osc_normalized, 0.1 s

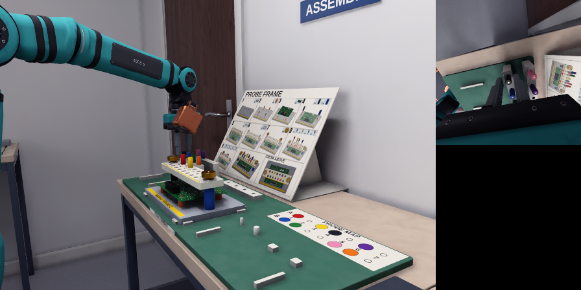R 639 241 80, 0 0 -100, 100 -7 0, 23. Camera 178 -729 265, 51 84 -16, 85 -52 -3

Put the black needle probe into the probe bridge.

[0.000, -0.002, -0.001, 0.000, 0.000, 0.000, 0.57]
